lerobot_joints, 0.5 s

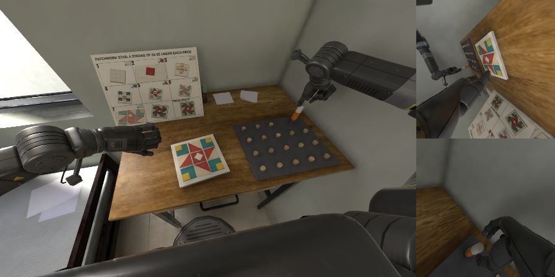R joints 107 71 -105 99 57 -93 98, 468 -500 1110, 5 0 -100, 33 -94 2, 44, tips 15 17 124, 23 76 125, 6 76 126, -10 40 66, -21 39 59. L joints 57 72 -59 138 -111 39 111, 403 149 1118, 88 -16 -45, 30 92 26, 0, tips 64 -96 80, 23 -80 105, 5 -84 111, -13 -78 106, -31 -68 91. Torso joints 389. Base. Head -10 52. Camera 65 -14 1474, 61 -11 -79, -17 -98 0
{"right_j1.pos": 107.1, "right_j2.pos": 71.1, "right_j3.pos": -105.5, "right_j4.pos": 99.3, "right_j5.pos": 57.3, "right_j6.pos": -92.6, "right_j7.pos": 98.3, "right_grip.pos": 46, "right_thumb_x.pos": 15.1, "right_thumb_y.pos": 17.2, "right_thumb_z.pos": 124.3, "right_index_x.pos": 23.3, "right_index_y.pos": 75.8, "right_index_z.pos": 125.4, "right_middle_x.pos": 5.8, "right_middle_y.pos": 75.9, "right_middle_z.pos": 125.6, "right_ring_x.pos": -10.0, "right_ring_y.pos": 40.2, "right_ring_z.pos": 65.8, "right_little_x.pos": -21.4, "right_little_y.pos": 39.0, "right_little_z.pos": 59.5, "left_j1.pos": 57.2, "left_j2.pos": 72.1, "left_j3.pos": -59.4, "left_j4.pos": 138.0, "left_j5.pos": -111.5, "left_j6.pos": 38.9, "left_j7.pos": 110.8, "left_grip.pos": 0, "left_thumb_x.pos": 64.5, "left_thumb_y.pos": -95.8, "left_thumb_z.pos": 79.7, "left_index_x.pos": 22.8, "left_index_y.pos": -80.5, "left_index_z.pos": 105.0, "left_middle_x.pos": 5.0, "left_middle_y.pos": -83.8, "left_middle_z.pos": 111.3, "left_ring_x.pos": -13.4, "left_ring_y.pos": -78.0, "left_ring_z.pos": 105.8, "left_little_x.pos": -31.4, "left_little_y.pos": -68.5, "left_little_z.pos": 91.1, "t1.pos": 388.8, "forward.pos": 0.0, "left.pos": 0.0, "turn_left.pos": 0.0, "pan.pos": -10.1, "tilt.pos": 52.0}

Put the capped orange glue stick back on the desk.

{"right_j1.pos": 115.3, "right_j2.pos": 65.8, "right_j3.pos": -103.8, "right_j4.pos": 105.6, "right_j5.pos": 64.3, "right_j6.pos": -104.8, "right_j7.pos": 103.7, "right_grip.pos": 46, "right_thumb_x.pos": 15.3, "right_thumb_y.pos": 17.1, "right_thumb_z.pos": 124.2, "right_index_x.pos": 23.8, "right_index_y.pos": 76.2, "right_index_z.pos": 125.4, "right_middle_x.pos": 5.7, "right_middle_y.pos": 75.7, "right_middle_z.pos": 125.6, "right_ring_x.pos": -10.0, "right_ring_y.pos": 40.2, "right_ring_z.pos": 65.4, "right_little_x.pos": -21.0, "right_little_y.pos": 38.8, "right_little_z.pos": 59.5, "left_j1.pos": 59.2, "left_j2.pos": 72.4, "left_j3.pos": -61.6, "left_j4.pos": 138.0, "left_j5.pos": -111.6, "left_j6.pos": 38.3, "left_j7.pos": 111.3, "left_grip.pos": 0, "left_thumb_x.pos": 64.2, "left_thumb_y.pos": -95.5, "left_thumb_z.pos": 79.7, "left_index_x.pos": 23.2, "left_index_y.pos": -80.6, "left_index_z.pos": 104.8, "left_middle_x.pos": 5.0, "left_middle_y.pos": -84.0, "left_middle_z.pos": 111.3, "left_ring_x.pos": -13.5, "left_ring_y.pos": -78.2, "left_ring_z.pos": 105.8, "left_little_x.pos": -31.5, "left_little_y.pos": -68.6, "left_little_z.pos": 91.2, "t1.pos": 388.6, "forward.pos": 0.2, "left.pos": 0.0, "turn_left.pos": 0.0, "pan.pos": -10.0, "tilt.pos": 51.9}
